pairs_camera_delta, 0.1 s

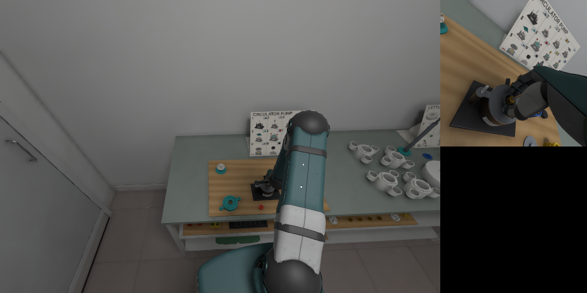R 264 205 1017, 0 69 73, 27 -70 66, 26, tips 15 26 125, 24 66 126, 6 67 126. Camera 1739, 0 -68 -73

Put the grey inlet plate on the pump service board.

position x=+0 y=-1 z=-1 rotation rx=+0.0 ry=-0.1 rz=+0.0 grip=-15 thumb thumb_x=+1 thumb_y=+9 thumb_z=-2 index index_x=-1 index_y=-4 index_z=-1 middle middle_x=+0 middle_y=-4 middle_z=-1
